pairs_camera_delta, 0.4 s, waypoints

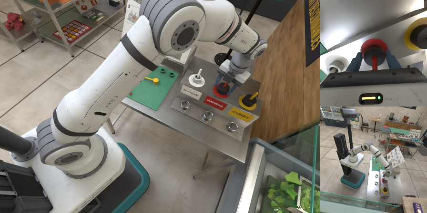R 289 -86 706, -8 52 85, 71 63 -31, 61. Base. Camera 687, 9 -52 -85

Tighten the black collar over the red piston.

position x=+1 y=+0 z=-1 rotation rx=+4.6 ry=-27.6 rz=-45.5 | base forward=+0 left=+0 turn_left=+0.0
